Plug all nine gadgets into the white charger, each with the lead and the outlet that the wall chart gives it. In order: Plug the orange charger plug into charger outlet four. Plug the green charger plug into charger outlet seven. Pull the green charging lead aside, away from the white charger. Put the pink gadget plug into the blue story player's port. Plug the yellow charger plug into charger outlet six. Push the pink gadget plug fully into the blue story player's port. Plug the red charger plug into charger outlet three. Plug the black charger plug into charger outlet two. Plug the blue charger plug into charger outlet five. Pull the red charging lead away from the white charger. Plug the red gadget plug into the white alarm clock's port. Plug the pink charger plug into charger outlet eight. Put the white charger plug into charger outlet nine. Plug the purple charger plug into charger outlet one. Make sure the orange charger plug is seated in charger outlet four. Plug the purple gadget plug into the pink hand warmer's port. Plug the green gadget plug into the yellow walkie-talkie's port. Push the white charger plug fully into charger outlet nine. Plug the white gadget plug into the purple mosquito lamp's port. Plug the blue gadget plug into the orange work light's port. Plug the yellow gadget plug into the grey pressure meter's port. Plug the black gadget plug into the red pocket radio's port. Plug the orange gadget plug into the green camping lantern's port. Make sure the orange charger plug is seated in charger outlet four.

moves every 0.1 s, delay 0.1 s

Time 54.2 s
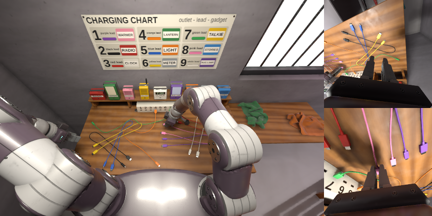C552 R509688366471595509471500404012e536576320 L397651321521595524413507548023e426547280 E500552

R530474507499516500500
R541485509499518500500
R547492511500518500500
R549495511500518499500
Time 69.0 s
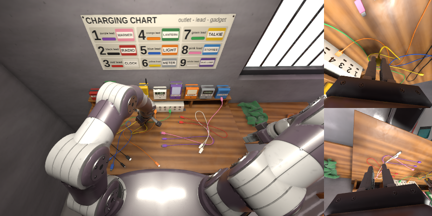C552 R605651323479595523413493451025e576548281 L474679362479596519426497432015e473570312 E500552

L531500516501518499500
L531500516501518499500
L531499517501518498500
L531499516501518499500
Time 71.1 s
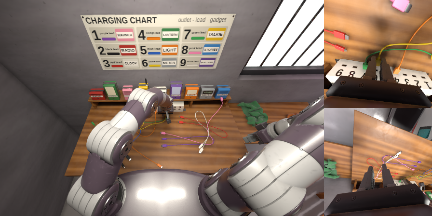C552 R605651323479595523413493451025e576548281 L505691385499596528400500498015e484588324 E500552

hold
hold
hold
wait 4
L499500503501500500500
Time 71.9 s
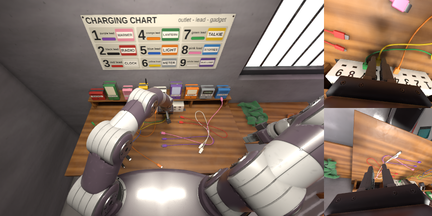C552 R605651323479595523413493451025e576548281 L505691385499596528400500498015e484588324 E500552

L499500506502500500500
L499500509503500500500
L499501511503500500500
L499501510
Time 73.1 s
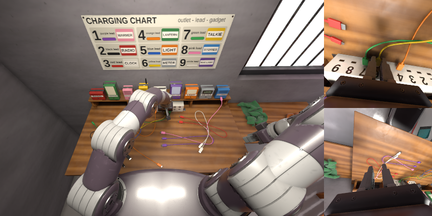C552 R605651324479595524413493451025e576548282 L505692393499595530400500498016e484593329 E500552

hold
hold
L499498502501500500500
L499499498500500500500
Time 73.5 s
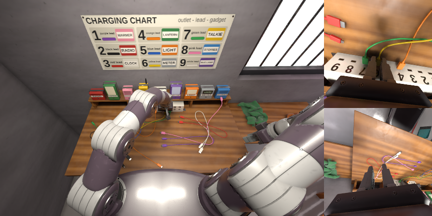C552 R605651323479595524413493451025e576548282 L505692393500595530400500498015e484593328 E500552

hold
hold
hold
hold
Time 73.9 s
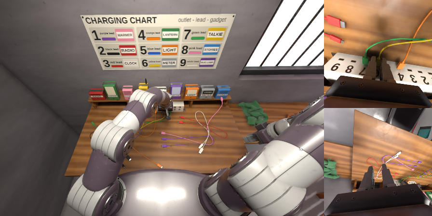C552 R605651323479595523413493450025e576548281 L505692393499595530400500498015e484592327 E500552

L499499498500500500510
hold
hold
hold
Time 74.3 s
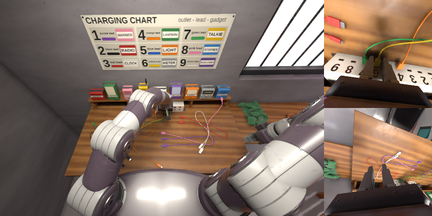C552 R605651323479595523413493451025e576548281 L505692392499595530400500498025e484592327 E500552

hold
hold
R499500506501501500500 L499495496
R498501515501503500500 L498489492500501500500
R498502528500506499500 L494482486499502501500
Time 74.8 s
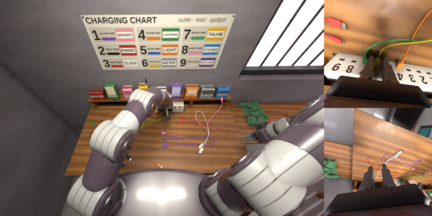C552 R604651326479595524412493452025e577549283 L505690391500595530400500498025e484589326 E500552

R499503538500508498500 L488476481497504502500
R498503545501509498500 L478477474494507503500
R498503547502510498500 L469481469492509504500
R498503548501510498500 L463487465490508505500
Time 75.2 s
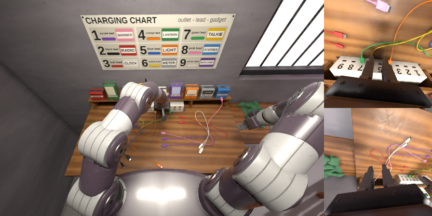C552 R604654345485595526407495464025e577552292 L496681380498597523400496508025e479576321 E500552

R498503549501510499500 L459492462488508505500
R498504549502510498500 L458494460488508504500
R498504549502510498500 L459493460488507503500
R498503548502510498500 L460492460488506502500
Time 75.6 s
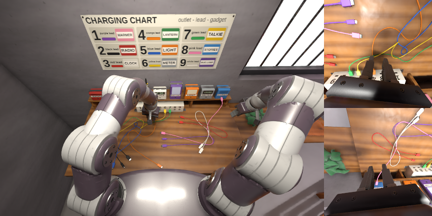C552 R603656367491596528402497478025e578558305 L479678363495600507402494521025e470567317 E500552

R499503548502510498500 L460491460488506501500
R499504547501510498500 L461490459488506499500
R499505545501509498500 L461489459489506497500
R499506539502507499500 L461488461491505495500
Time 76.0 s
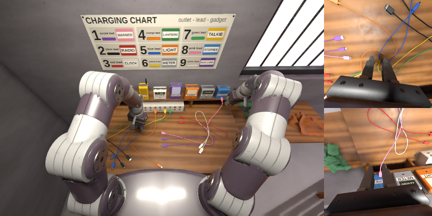C552 R603658388497596529400499493025e577568318 L463673345497600492405500531025e460559311 E500552

R498508531502505499500 L460486460492504494500
R499507519 L459485463494504492500
R500505509 L458484467496503490500
R499502503 L456483472500502490500
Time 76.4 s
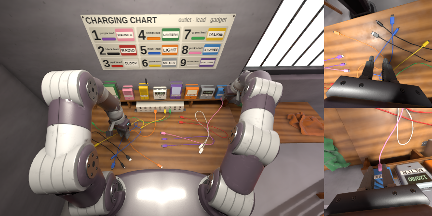C552 R602662398499595530400500497025e577576324 L446667329510598484408516535025e446552302 E500552

L454483478505501490500
L451482483509501491500
R500499499 L451481487512501494500
L449482492514501497500
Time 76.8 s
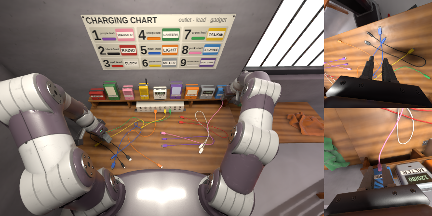C552 R602662398499595531400500497025e578576324 L426659322524597497411524540025e435548290 E500552

L448483495515502500500
L448484497515502503500
L451486498514502505500
L463489499510502504500
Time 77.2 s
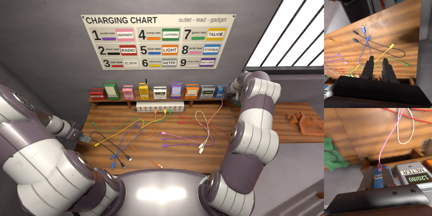C552 R602662398499595531400500497025e578576324 L404652321523595519412512546025e428547281 E500552

L475493499506502503500
L487497499503501503500
hold
hold
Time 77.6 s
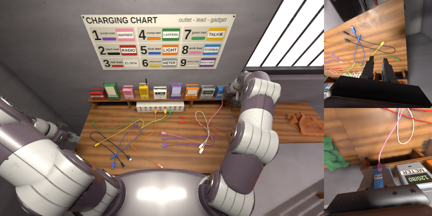C552 R602662398499595531400500497025e578576324 L397651321521595524413507548025e426548280 E500552

hold
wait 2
R499499499 L501499499
hold
hold
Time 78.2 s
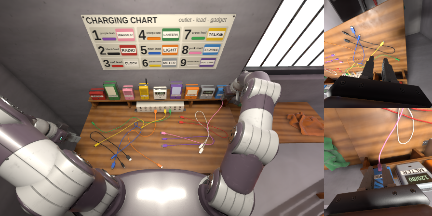C552 R602662398499595531400500497025e578576324 L398651321520595524413507548025e426547280 E500552

hold
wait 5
R499501501501502500500
R499504503503505500500
R498507504505506500500
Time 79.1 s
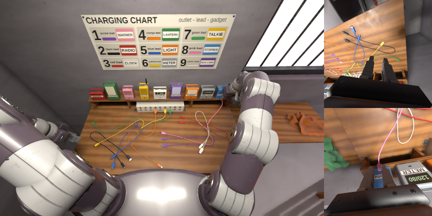C552 R602663399500595532400500501025e577576324 L398651321520595524413507548025e426547280 E500552

R497508505506506500500
R498508504504505500500
R500507502502502500500
R500506501
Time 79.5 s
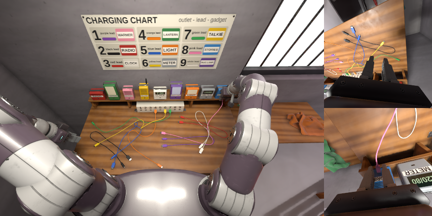C552 R601667401503593538400500507025e577578325 L398651321520595524413507548025e426547280 E500552

R500504500
hold
R500500499
R500499499500500500475
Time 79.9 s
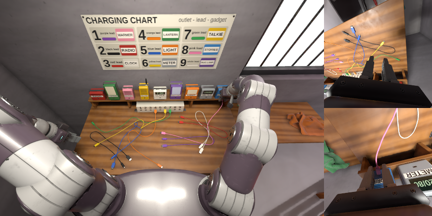C552 R601668402502593538400500507025e577579325 L398651321520595524413507548025e426547280 E500552

hold
hold
hold
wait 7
R501499500498498500500
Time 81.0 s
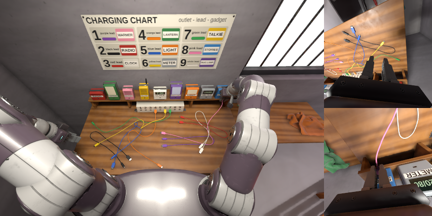C552 R601668402502593538400500507012e577579326 L398651321520595524413507548025e426547280 E500552

R501498500496495500500
R502498501495494500500
R502498502495494500500
R501498505497496499500
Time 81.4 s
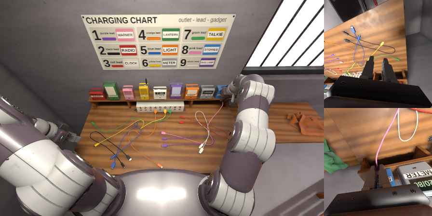C552 R602668402500595531400500500012e578582328 L398651321520595524413507548025e426547280 E500552

R501498508
R500498509501500500500
R500498510
hold
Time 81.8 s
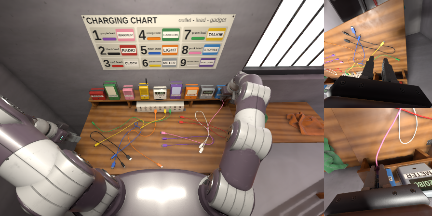C552 R602668404499596527400500497012e578585330 L398651321520595524413507548025e426547281 E500552

L500500501
hold
hold
R500499502501500500500
R500499498
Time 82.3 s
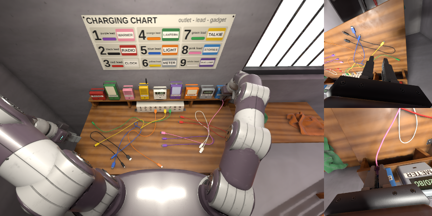C552 R602668404499596527400500497012e578585330 L398651321520595524413507548025e426547281 E500552

R500499497
R500499497500500500500
hold
hold
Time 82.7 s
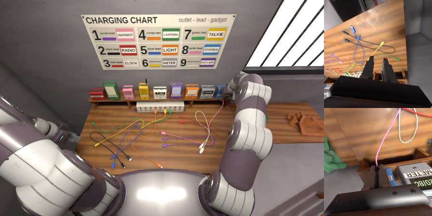C552 R602668402499596528400500497012e578583328 L398651321520595524413507548025e426547280 E500552

R500499498500500500510
hold
hold
hold
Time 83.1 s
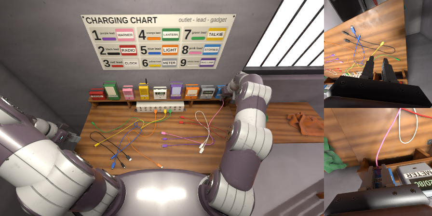C552 R602668402499596528400500497022e578583329 L398651321520595524413507548025e426547280 E500552

hold
hold
R500495496
R500490493500499500505
R498483490500497500500
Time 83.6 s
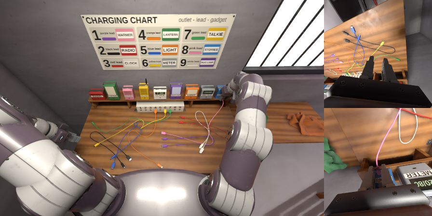C552 R602666401499596528400500497022e578581327 L398651321520595524413507548025e426547280 E500552

R495476488500495500506
R488475487499491500500
R480479488499486500500
R471487488499484500500
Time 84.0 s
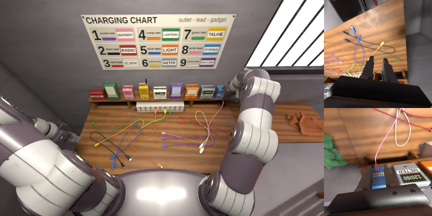C552 R598657397497596527401501486033e575571323 L398651321520595524413507548025e426547280 E500552

R465494487499483500500
R461497486499482501500
R460498486499482501500
R460499486500482500500 L500499499
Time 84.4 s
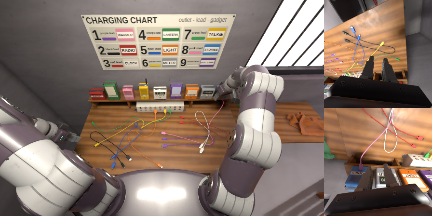C552 R583655391490596525408501461033e568565319 L398651321520595524413507548025e426547280 E500552

R460500486500482500500
R461500486499482501500
R460501485499482501500
R463505487499482501500
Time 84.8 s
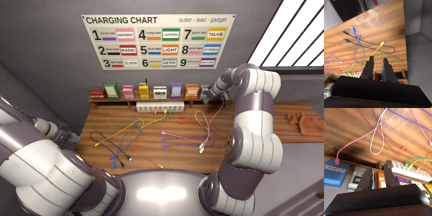C552 R565655385484596521422501437033e561561316 L398651321520595524413507548025e426547280 E500552

R467511488499482501500
R472520489500482500500
R476528490500482500500
R479532492500483501500
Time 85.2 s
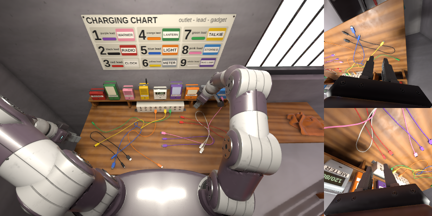C552 R551662380479597515442501418033e556564319 L398651321520595524413507548025e426547280 E500552

R480534492500483501500
R481534492500483500500
R481535492500483500500
R481533492500483500500
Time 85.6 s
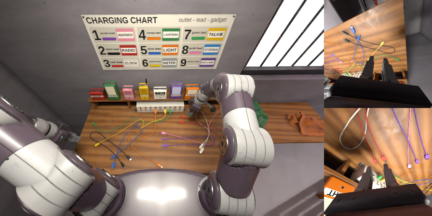C552 R542677377476597509466500406033e553574325 L398651321520595524413507548025e426547280 E500552

R483530493500485500500
R488522495501489500500
R492514496501493500500
R496506497
